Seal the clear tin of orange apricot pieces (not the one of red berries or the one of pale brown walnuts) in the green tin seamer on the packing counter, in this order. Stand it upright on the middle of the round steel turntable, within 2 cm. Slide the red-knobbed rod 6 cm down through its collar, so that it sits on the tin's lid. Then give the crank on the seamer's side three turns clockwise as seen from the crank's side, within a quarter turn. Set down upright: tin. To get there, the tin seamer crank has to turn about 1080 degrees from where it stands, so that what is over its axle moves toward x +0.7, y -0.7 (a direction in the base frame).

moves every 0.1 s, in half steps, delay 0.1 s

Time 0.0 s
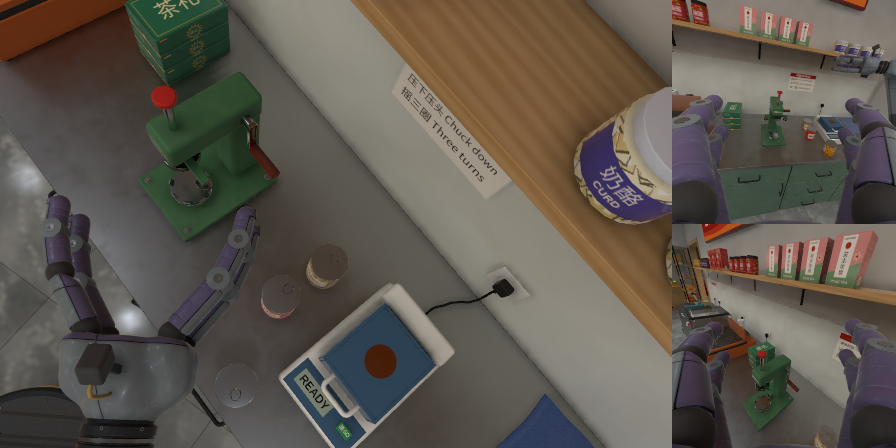C570 R476618287507507600599489494151t522413676i522587676m478587676r478413676e448705173 L321636289589507544545486412151t522588676i522412676m478412676r478588676e227710198

hold
R500502500 L500502500
R500510500e500510500 L500510500e500510500
R500520500e502520501 L500520500e499520502
R500528500e502530501 L500528500e499530502
R500536500e500536500 L500536500e500536500
R500544500e496544499 L500546500e502542494
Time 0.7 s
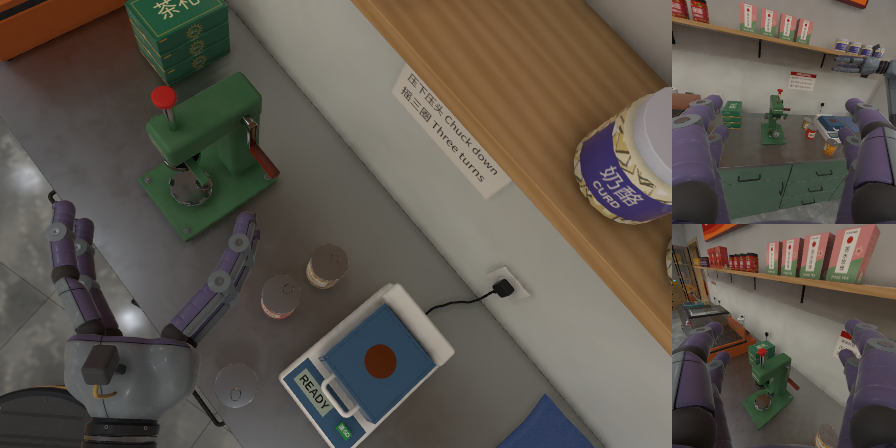C570 R477622287507507600599489494151t522413676i522587676m478587676r478413676e448709173 L321640289589507544545486412151t522588676i522412676m478412676r478588676e227714198

R500552500e491548496 L500552500e505546487
R500548500e494544498 L498546499e503542493
R500540500e500540500 L498540499e500540500
R498538499e502540501 L500538500e499540502
R500540500e500540500 L500540500e499540502
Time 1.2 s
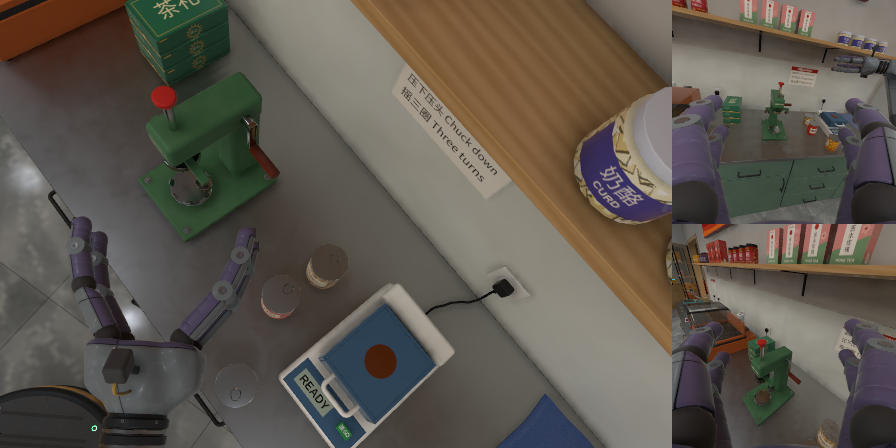C570 R477635287507507600599489494151t522413676i522587676m478587676r478413676e446721172 L321652289589507544545486412151t522588676i522412676m478412676r478588676e228726196

R500542500e500542500 L500542500e500540500
R500540500e502540501 L500540500e499540502
R500540500e500540500 L500540500e499540502
R500538500e502540501 L500538500e499540502
R500540500e500540500 L500540500e500540500
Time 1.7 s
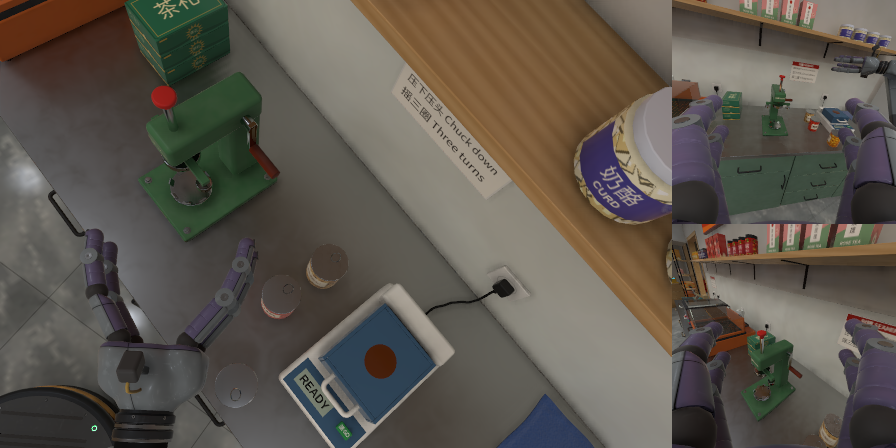C570 R477647287507507600599489494151t522413676i522587676m478587676r478413676e446734172 L321665289589507544545486412151t522588676i522412676m478412676r478588676e228739196

R500538500e500540500 L500540500e500540500
R500540500e500540500 L500540500e501540498
R498538499e500538500 L500538500e499540502
R498540499e500540500 L500540500e499540502
R500540500e502540501 L500540500e497540501
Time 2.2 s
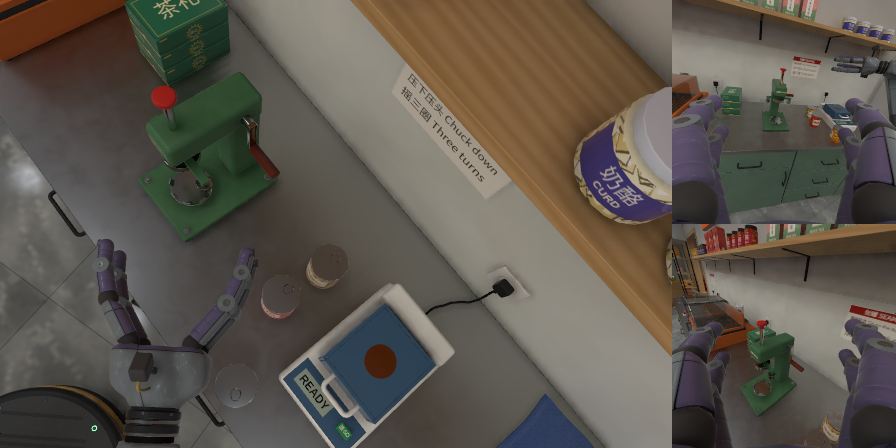C570 R476657287507507600599489494151t522413676i522587676m478587676r478413676e446743172 L321675289589507544545486412151t522588676i522412676m478412676r478588676e228748196

R500542500e500540500 L498542499e498540499
R500538500e502540501 L498538499e499540502
R500540500e500540500 L500540500e502542501
R500538500e502538501 L500538500e499540502
R500540500e500540500 L500540500e500540500
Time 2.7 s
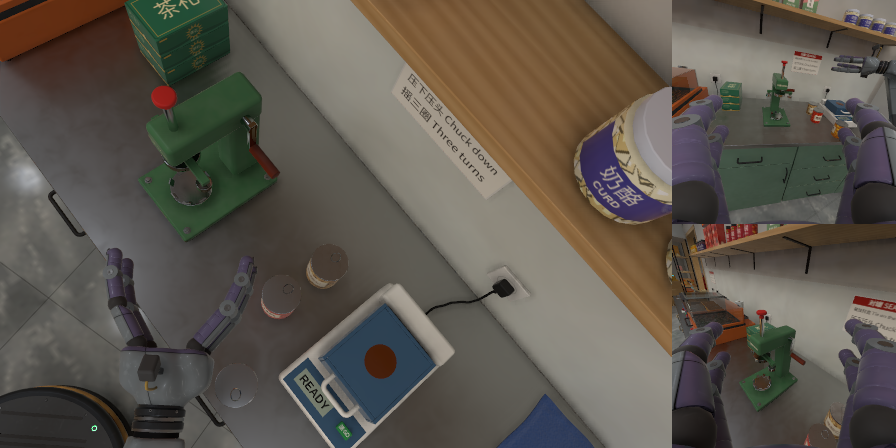C570 R476668287507507600599489494151t522413676i522587676m478587676r478413676e446754172 L321686289589507544545486412151t522588676i522412676m478412676r478588676e228759196

R500538500e502538501 L500538500e499538502
R500532500e506536502 L500532500e494536509
R500522500e511526504 L500522500e492530514
R500512500e507514503 L500512500e496518509
hold
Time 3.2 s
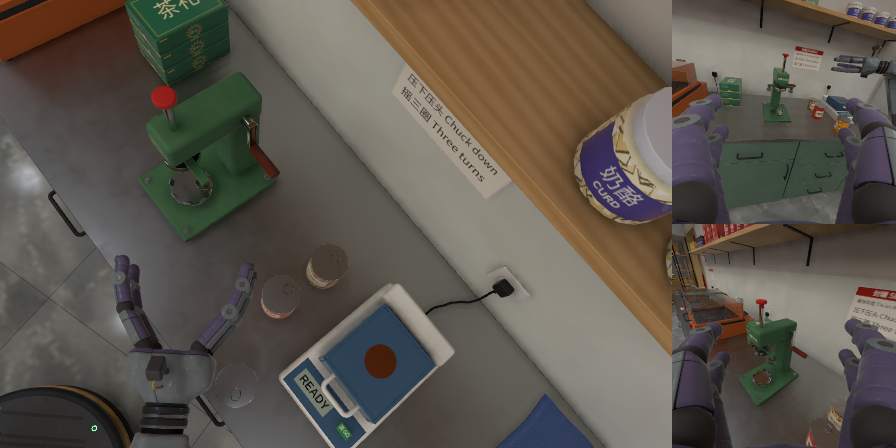C570 R477678287507507600599489494151t522413676i522587676m478587676r478413676e448764173 L321695289589507544545486412151t522588676i522412676m478412676r478588676e227769198

hold
hold
hold
hold
R494502509497508503500t500507500i500493500m500493500r500507500
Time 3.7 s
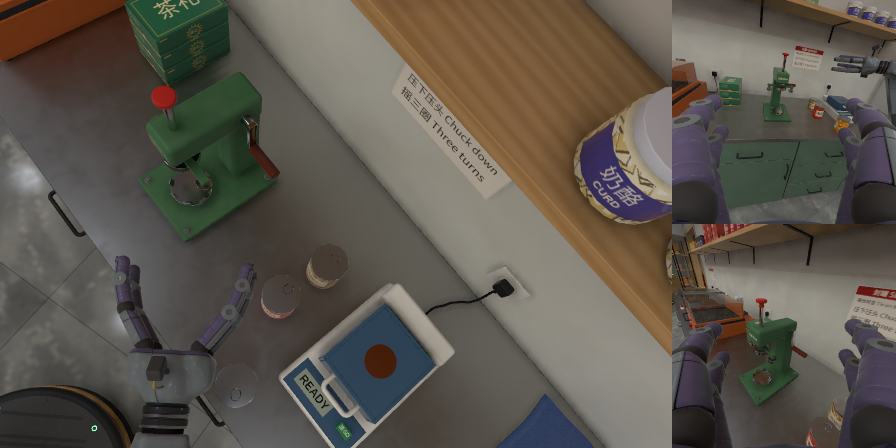C570 R477678287507507600599489494151t522413676i522587676m478587676r478413676e448765173 L321695289589507544545486412151t522588676i522412676m478412676r478588676e227770198

R489502517490516509500t500512500i500488500m500488500r500512500
R483504528484524513500t500511500i500489500m500489500r500511500
R478508534480532518500t500508499i500489499m500489499r500511499
R475512535477538521500t500505500i500496500m500496500r500504500
R478512534475540520500t500505500i500496500m500496500r500504500e577406528
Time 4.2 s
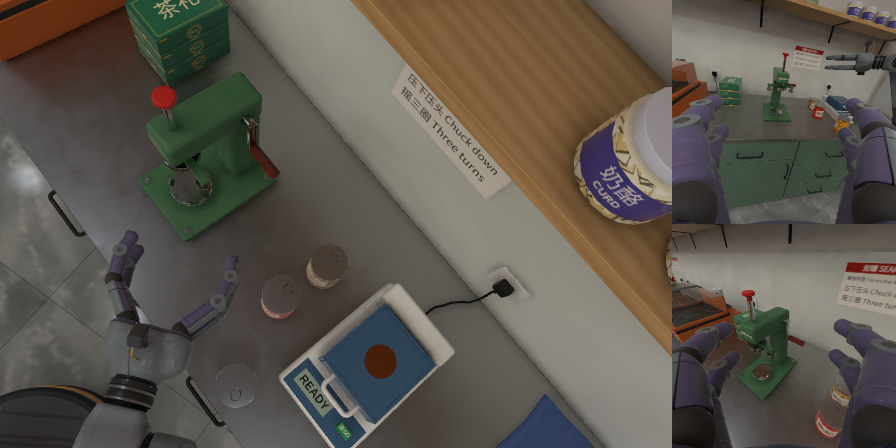C570 R473680294525522594597499474125t522427676i522571676m478571676r478429676e456757173 L321695289589507544545486412151t522588676i522412676m478412676r478588676e227770198

R480514529476540518500t500497501i500496501m500496501r500504501e569402542
R482514523477538519500t500504501i500484501m500484501r500516501e564392540
R486514518480534518500t500503500i500498500m500498500r500502500
R489512513483528515500t500502499i500501499m500501499r500499499
R490512509484524513500t500501499i500506499m500506499r500494499
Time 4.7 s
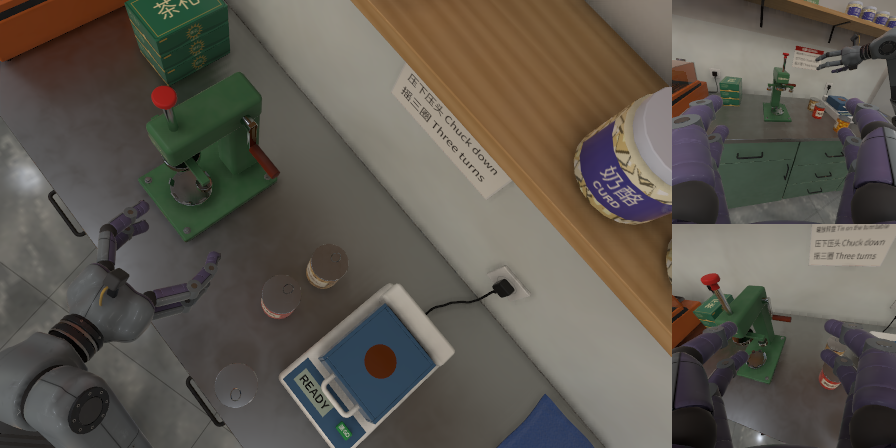C570 R469685300550546574581506442112t522432677i522563677m478563677r478437677e474729182 L321696289589507545545486412151t522588676i522412676m478412676r478588676e227770198

R493514508485522511500
R494520504491520507500
R491526501494518504500
R489530500497516503500
R492528499497514501500
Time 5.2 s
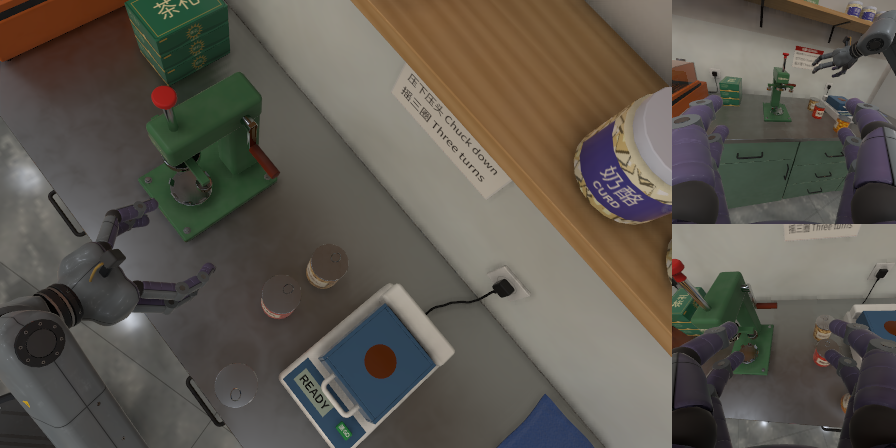C570 R468691301560556558567506426115t522432676i522567676m478567676r478433676e480699181 L321696289589507544545486412151t522588676i522412676m478412676r478588676e227770198

R494528498497514501500e488396482
R494536493497518501500
R493564474498526499500
R492594454497534497500
R501600438498534495500
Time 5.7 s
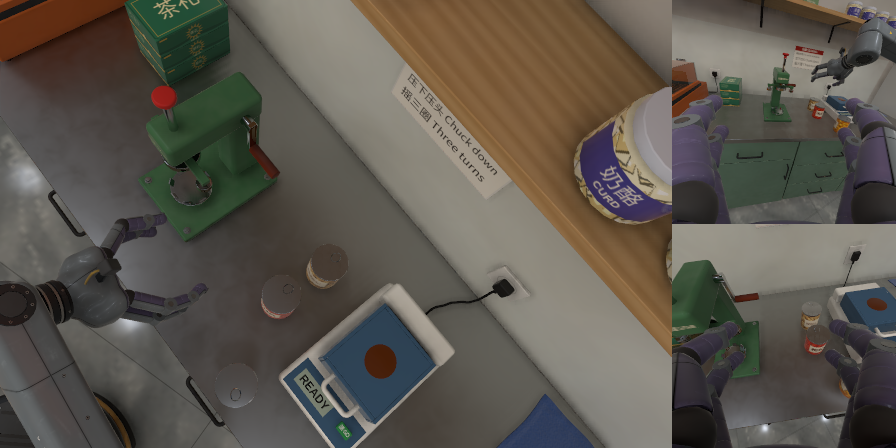C570 R466704296571556543550504413115t522432676i522567676m478567676r478433676e478675178 L320696289589507544545486412151t522588676i522412676m478412676r478588676e227770198

R506596429498530495500e497490501
R508590424500526496500e486456492
R512586419499526497500e475428492
R511582416497524497500e480446496
R513582417496522499500e490476498
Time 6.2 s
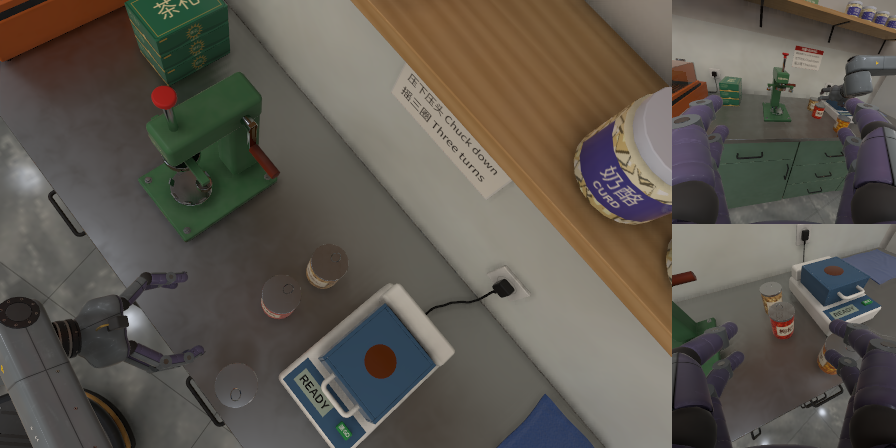C570 R469730275582552522525502403115t522432676i522567676m478567676r478433676e474664178 L321695289589507544545486412151t522588676i522412676m478412676r478588676e227770198

R516582416498520499500
R518580415498520499500
R515574418499518497500
R512564425499516497500
R509548445498512499500
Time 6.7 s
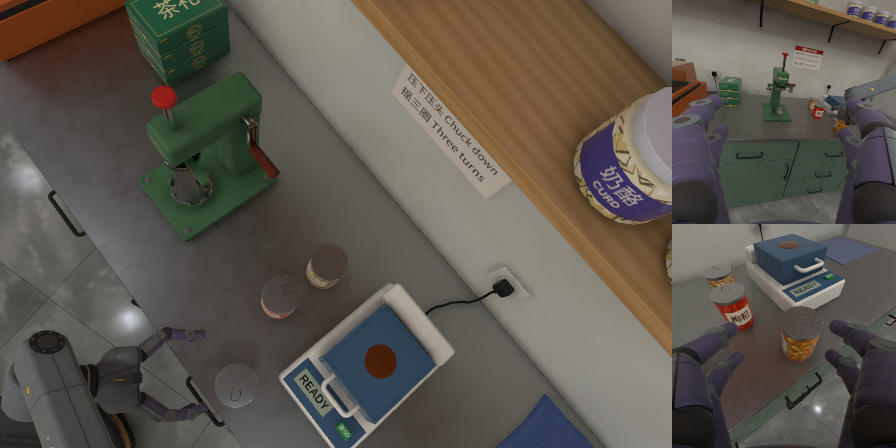C570 R473751252586550507508501400115t522432676i522567676m478567676r478433676e473660177 L321696289589507544545486412151t522588676i522412676m478412676r478588676e227770198

R508532464497508501500
R505516483
hold
hold
hold
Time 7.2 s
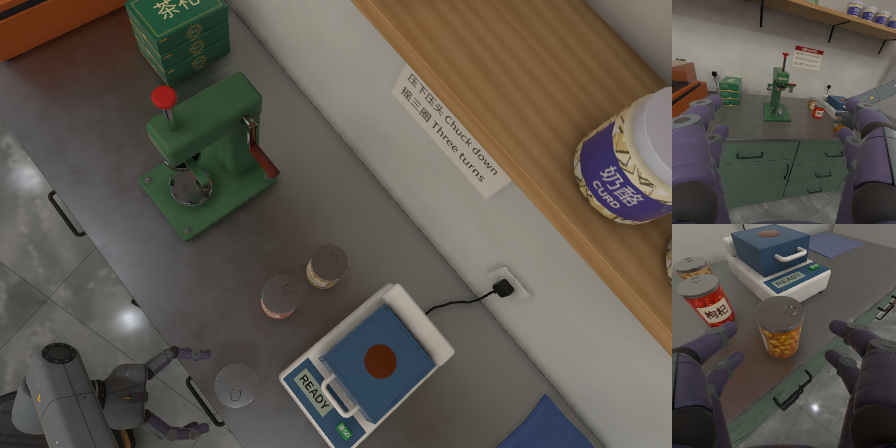C570 R475757245586550503503500400115t522432676i522567676m478567676r478433676e473660178 L321696289589507544545486412151t522588676i522412676m478412676r478588676e227770198

hold
R502500501t500503500i500499500m500499500r500501500
R512510503t500508500i500495500m500495500r500505500
R526522504
R536532506t500503500i500495500m500495500r500505500
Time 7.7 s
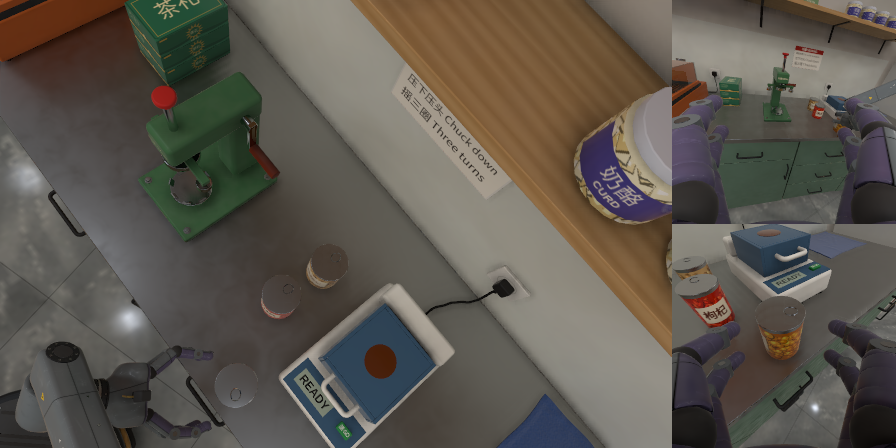C570 R477760245586550502503500400105t522439676i522563676m478563676r478437676e473661178 L321696289589507544545486412151t522588676i522412676m478412676r478588676e227770198

R545538507i500495500m500495500r500505500
R549542506i500495500m500495500r500505500
R547540506t500502500i500495500m500495500r500505500
R538534506t500503500i500495500m500495500r500505500
R526524504t500504500i500495500m500495500r500505500
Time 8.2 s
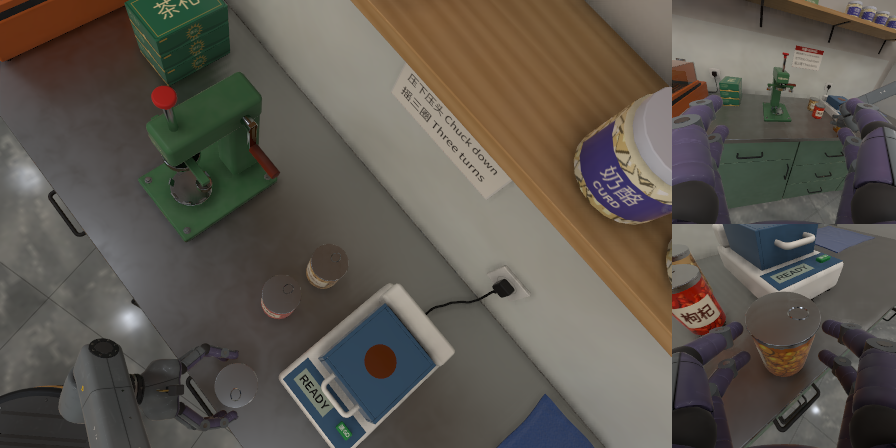C570 R490770247586550502503500400097t522441676i522556676m478556676r478444676e474664180 L321696289589507544545486412151t522588676i522412676m478412676r478588676e227770198

R514512501t500504500i500495500m500495500r500505500
Rt500504500i500495500m500495500r500505500
Rt500503500i500495500m500495500r500505500
Rt500504500i500495500m500495500r500505500
Rt500505500i500499500m500495500r500505500
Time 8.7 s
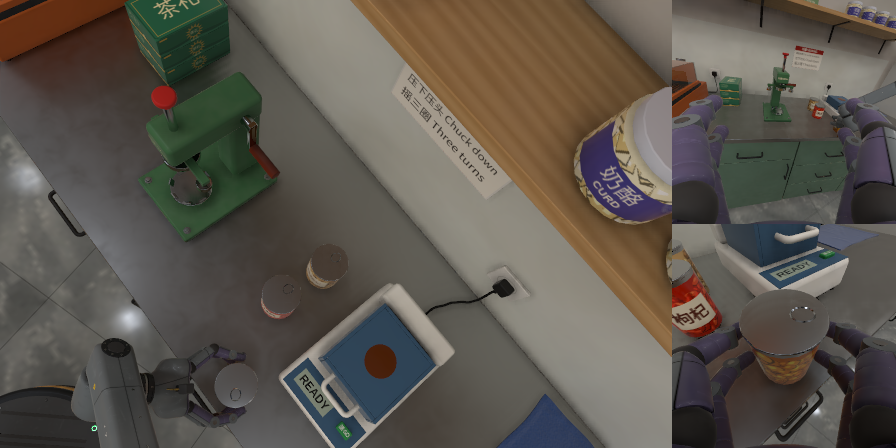C570 R492772247586550502503500400085t522446676i522550676m478550676r478451676e474664180 L321696289589507544545486412151t522588676i522412676m478412676r478588676e227770198

R499500502501500498500t500505500i500501500m500495500r500505500
Rt500505500m500501500r500501500
R500500500500500500500t500505500r500499500
Rt500505500r500499500
Ri500492499m500492499r500508499
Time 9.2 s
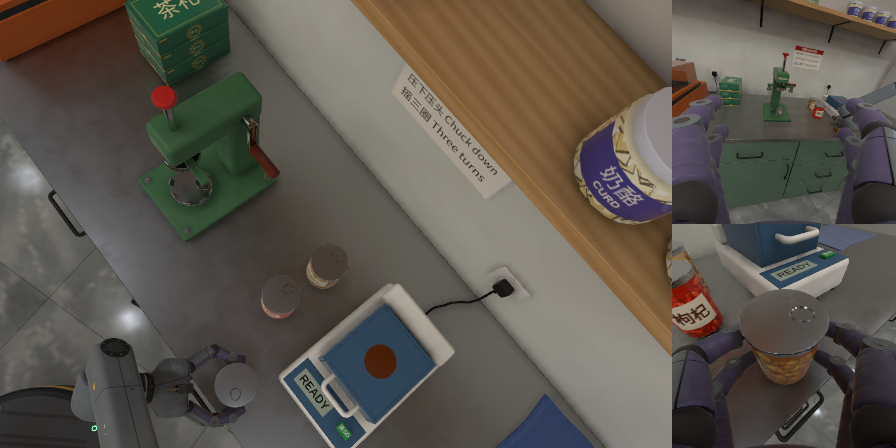C570 R492772247587550503503500400080t522452676i522551676m478550676r478452676e474664180 L321696289589507544545486412151t522588676i522412676m478412676r478588676e227770198

Rt500513498i500479497m500478497r500521497
Rt500521496i500467494m500466493r500532493
R500496500t500524495i500466493m500465492r500534492
R497478503
R494456509500498500500i500468494m500467493
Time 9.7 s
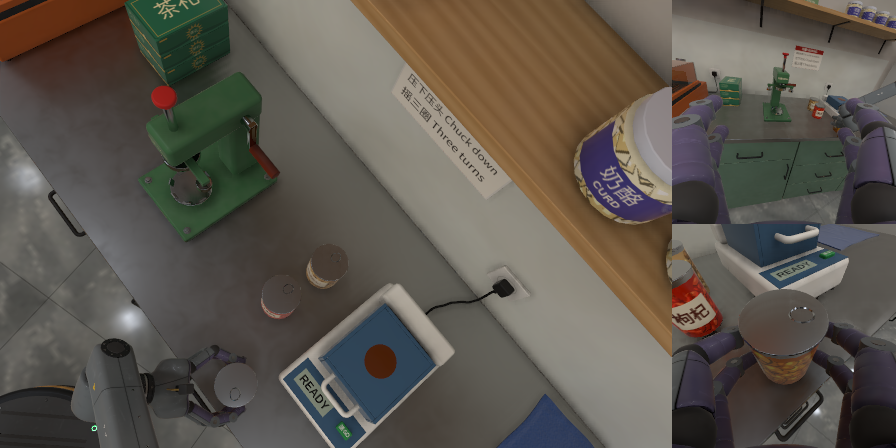C570 R492771247586550503503500400075t522454676i522548675m478547675r478455676e474664180 L321696289589507544545486412151t522588676i522412676m478412676r478588676e227770198

R485438528500490500500
R473430554501480498500
R458452580501468498500
R451482599500460500500
R451498608500458500500
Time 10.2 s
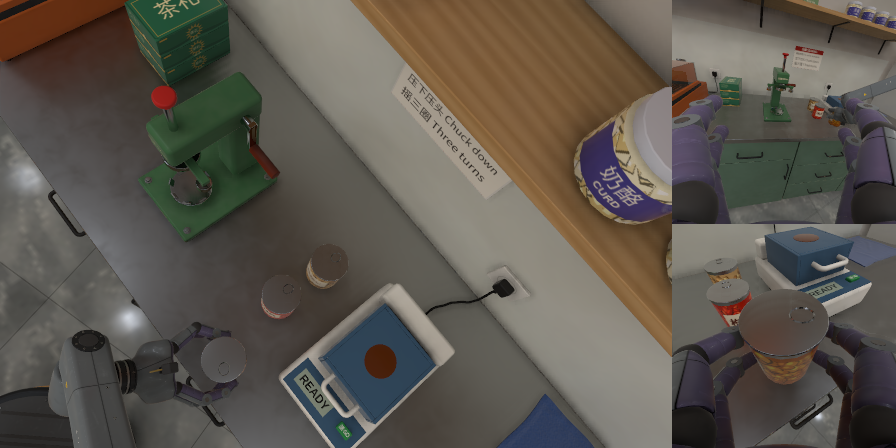C570 R483758265584550522526500403075t522454676i522548676m478547675r478455676e472659179 L320696289589507544545486412151t522588676i522412676m478412676r478588676e227770198

R453500608500458500500e517540524
R453498608502456501500
R453494610503456499500
R454492611503454499500
R458494612502454501500e510540513
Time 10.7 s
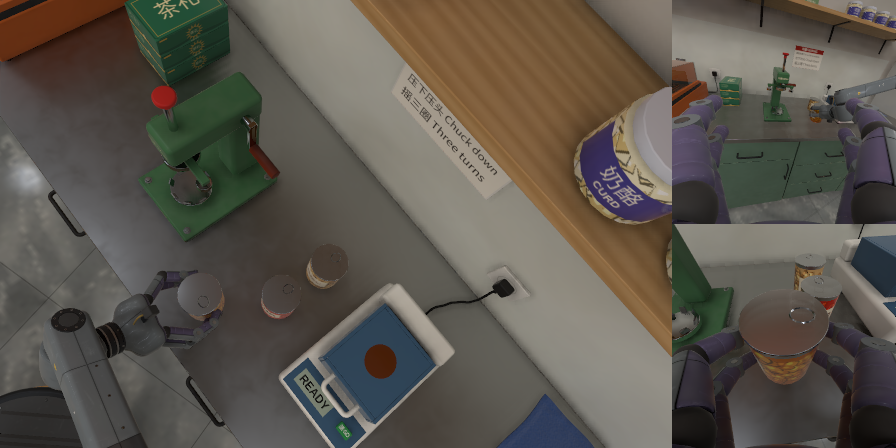C570 R471757293571550549558499418075t522454676i522548676m478547675r478455676e476670183 L321696289589507544545486412151t522588676i522412676m478412676r478588676e227770198

R463492610502456501500e509538514
R465492606502456501500e505528519
R468488603502458501500e497498531
R471488600502458501500e488474541
R476488583502466501500e488472536
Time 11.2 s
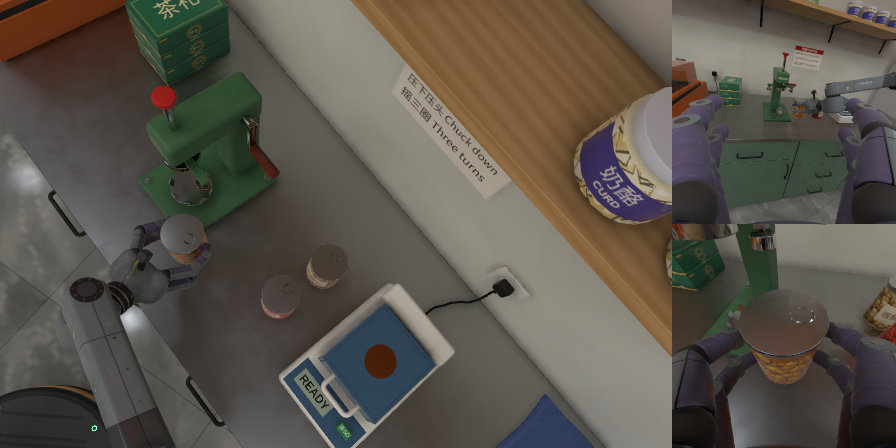C570 R461755323547550573584499446075t522454676i522548676m478547675r478455676e478677190 L321696289589507544545486412151t522588676i522412676m478412676r478588676e227770198

R484492558502476501500e492484525
R491494529502486501500e496494511
hold
R500496500
R500498500500498500500
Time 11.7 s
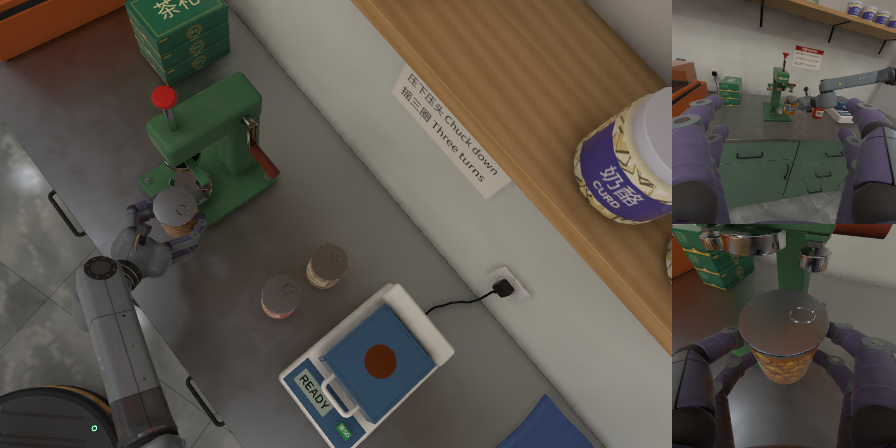C570 R458754334535550579592500460075t522454676i522548676m478547675r478455676e476672196 L321696289589507544545486412151t522588676i522412676m478412676r478588676e227770198

hold
hold
R504498517
R504500538
R505502560
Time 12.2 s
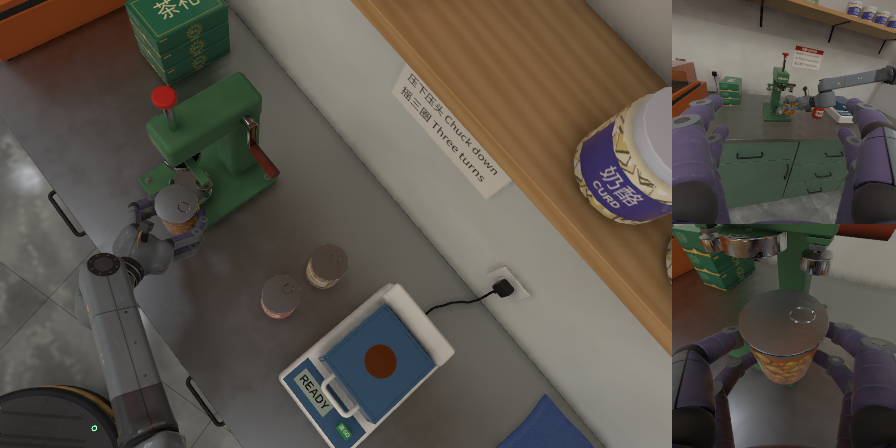C570 R459754337535550579592500460075t522454676i522548676m478547675r478455676e475671198 L321695289589507544545486412151t522588676i522412676m478412676r478588676e227770198

R506500573
R505498575
R505500569
R504508551
R503514531502500501500
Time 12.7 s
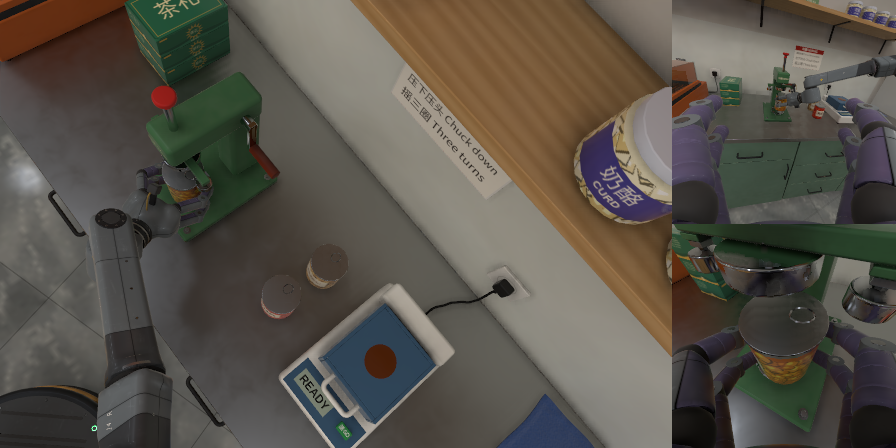C570 R460756357535550579592499460075t522454676i522548676m478547675r478455676e466665219 L321696289589507544545486412151t522588676i522412676m478412676r478588676e227770198

R501520513
R501520503
R501520498
R499516497
R499508497
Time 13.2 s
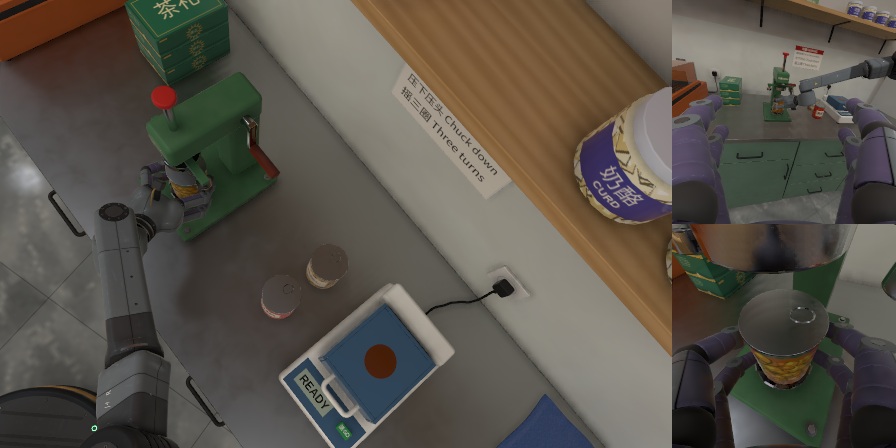C570 R460761359534550580592500460075t522454676i522548676m478547675r478455676e465668223 L321696289589507544545486412151t522588676i522412676m478412676r478588676e227770198

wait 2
R501502498t500517497i500476496m500475496r500525495
R501500498t500506499i500492499m500491499r500509499
Rt500499500i500501500m500501500r500499500
R501498498t500498500i500502500m500502500r500498500
R501496498t500497500i500503500m500503500r500498500
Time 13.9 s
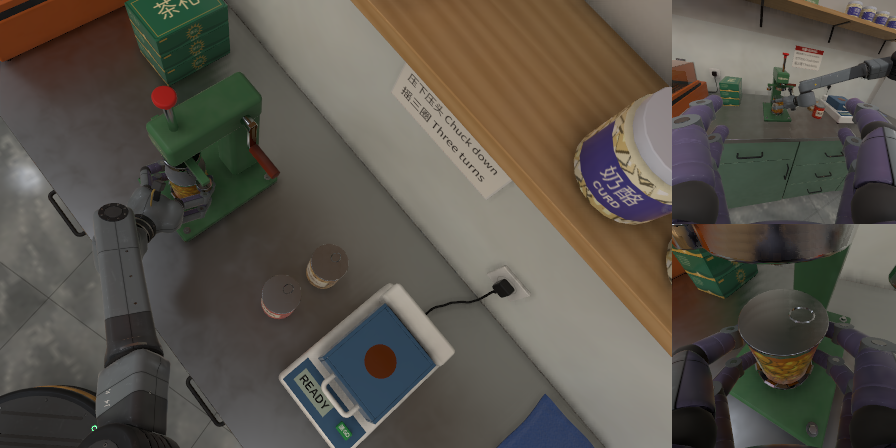C570 R460762359534550580592500460077t522452676i522549676m478548676r478453676e465668223 L321696289589507544545486412151t522588676i522412676m478412676r478588676e227770198

R498494495t500497500i500504500m500504500r500497500
R492496477t500489500i500511500m500511500r500487500
R485498456499500502500i500509500r500488500
R476496428495498502500t500494500r500492500
R469490408492496503500r500498500
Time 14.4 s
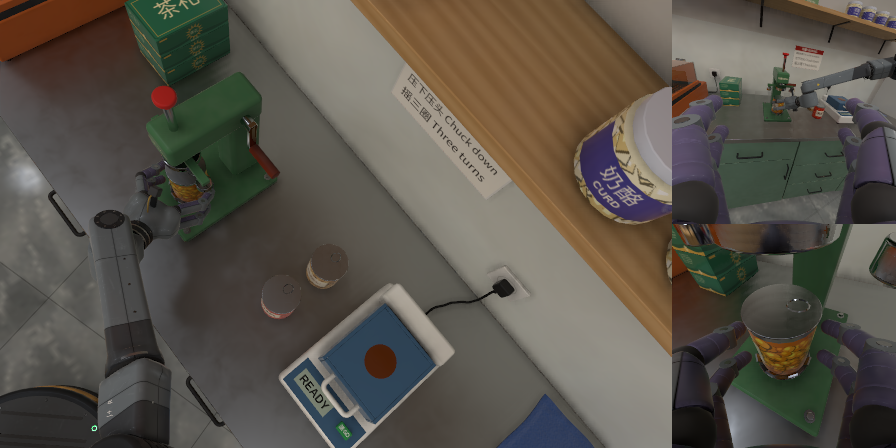C570 R458761352534551579592500460100t522440676i522559676m478558676r478440676e469668215 L321696289589507544545486412151t522588676i522412676m478412676r478588676e227770198

R472468418491498505500e540522408
R481448439489498506500e534528412
R489432453490500509500e525524420
R496408466496504509500e520526428
R502386479501506509500e514528441
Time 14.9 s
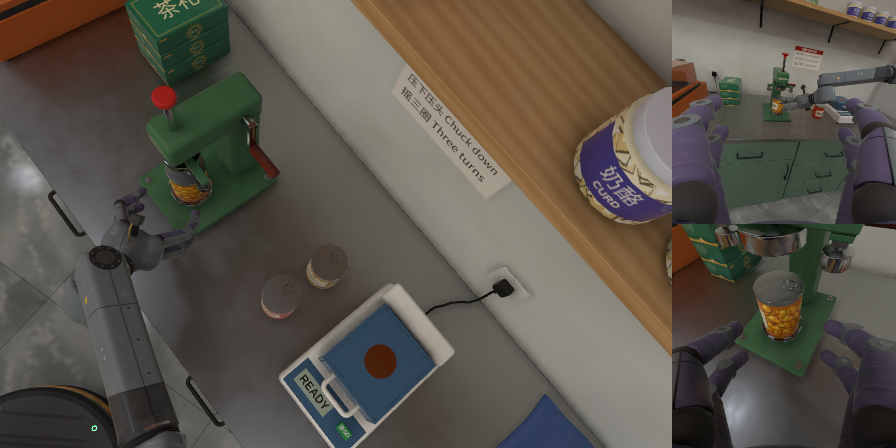C570 R452751334530558576592502462101t522440676i522560676m478560676r478440676e476673195 L321696289589507544545486412151t522588676i522412676m478412676r478588676e227770198

R507376492503508508500e506514462
R513374501506510507500e498488478
R515374506506510507500e492468488
R515374506505510509500e490462494
R514374503505510509500e490464498
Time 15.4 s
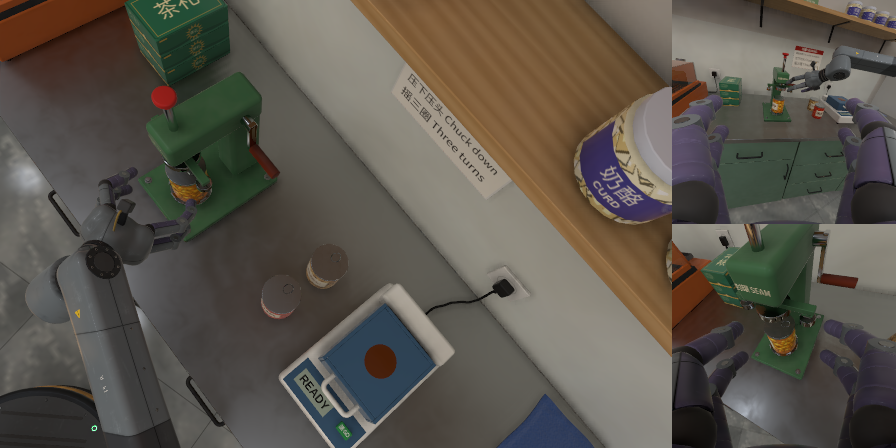C570 R454718332531557576589511456101t522440676i522560676m478560676r478440676e477674185 L321696289589507544545486412151t522588676i522412676m478412676r478588676e227770198

R515374506506510507500e487458499
R522378511506510507500e483452506
R526380521508510507500e479448511
R537390536507510509500e474444522
R551408552507512509500e471446536
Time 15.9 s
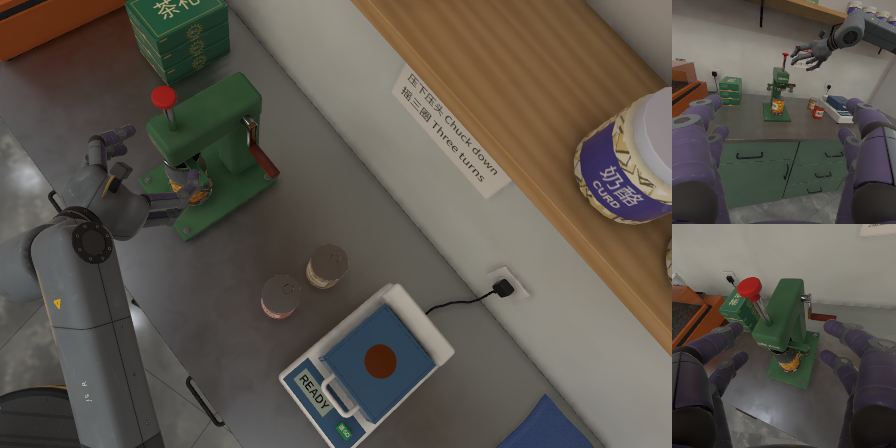C570 R460684335534555576583520448101t522440676i522560676m478560676r478440676e473662186 L321696289589507544545486412151t522588676i522412676m478412676r478588676e227770198

R560438566507512509500
R560468571508510507500
R545500554507506505500
R527518530
R512514509
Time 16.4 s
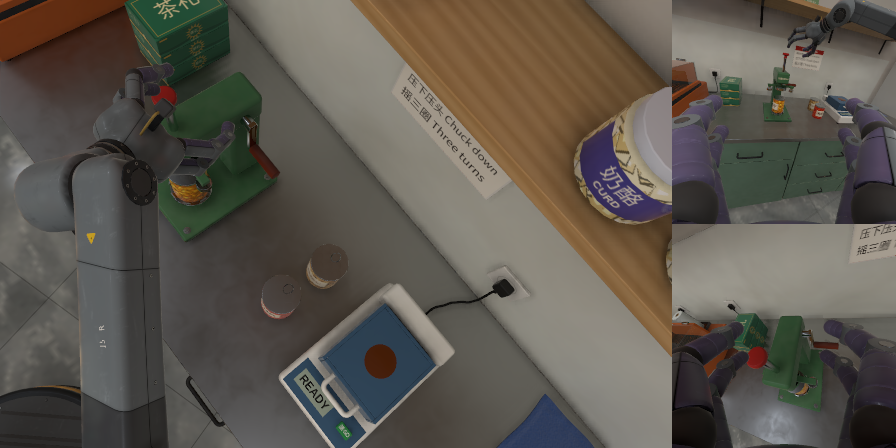C570 R474670351536555575576529442101t522440676i522560676m478560676r478440676e466651197 L321696289589507545545486412151t522588676i522412676m478412676r478588676e227770198

R503504499
hold
hold
R499518502
R499534502
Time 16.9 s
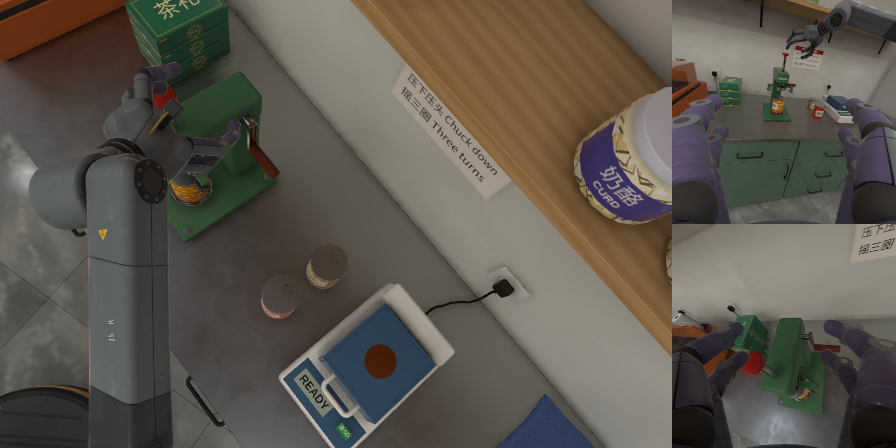C570 R475672352537553576576530443101t522440676i522560676m478560676r478440676e467652198 L321696289589507544545486412151t522588676i522412676m478412676r478588676e227770198

R500544500
R500546500502500501500
R499550502r500501500
R499548504
R499542504r500502500e505512504
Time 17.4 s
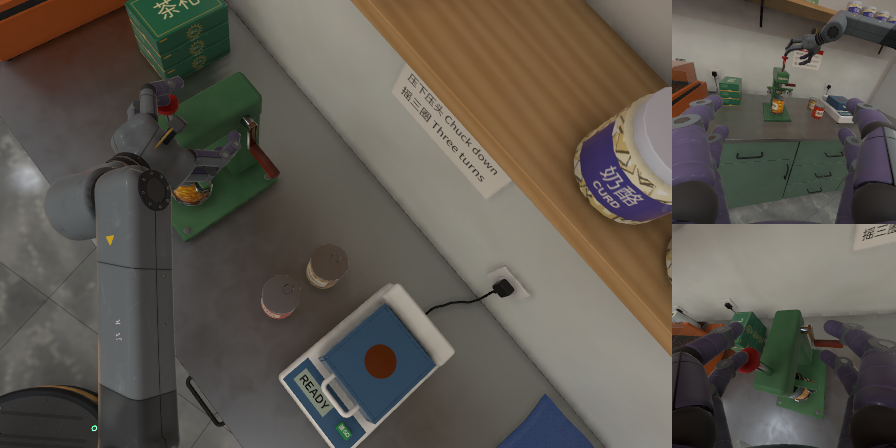C570 R475682352536553577576531443100t522440676i522560676m478560676r478439676e468655197 L321696289589507544545486412151t522588676i522412676m478412676r478588676e227770198

R499534502e505510504
R500526500e503506503
R502524501e501504503
R502522501e501504503
R500522500e501502503
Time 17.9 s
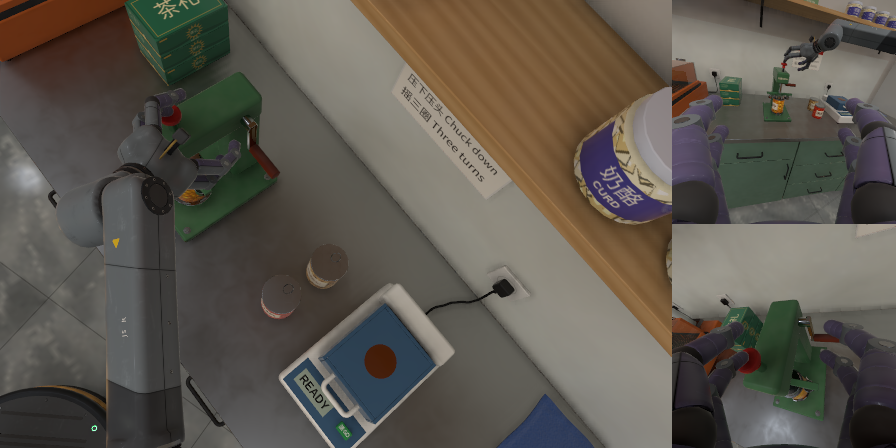C570 R475690353536553577576531443100t522440676i522560676m478560676r478439676e469657198 L321696289589507544545486412151t522588676i522412676m478412676r478588676e227770198

R499522502e500500504
R499520502495500496500r500503501e498500506
Rr500504501
hold
R499518504r500505501
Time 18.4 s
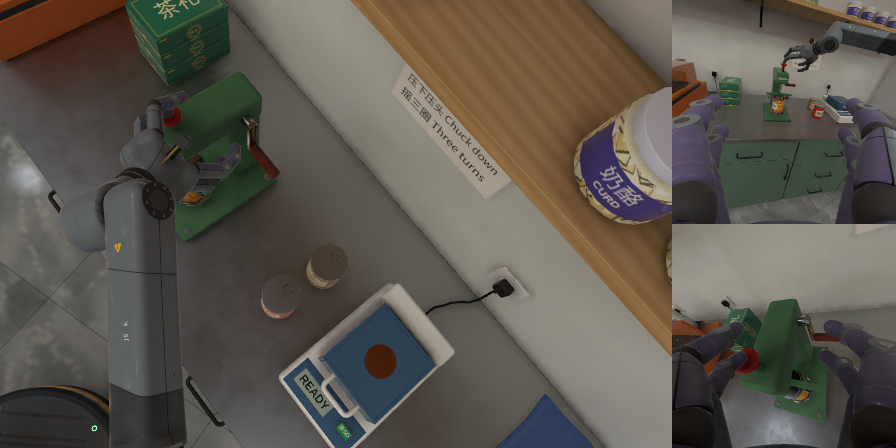C570 R475691352536552578575533443100t522440676i522560676m478560676r478438675e470658197 L321695289589507544545486412151t522588676i522412676m478412676r478588676e227770198

R499524504r500505501
R499530504r500505501
R499530504r500506501
R499530504
Rr500507501
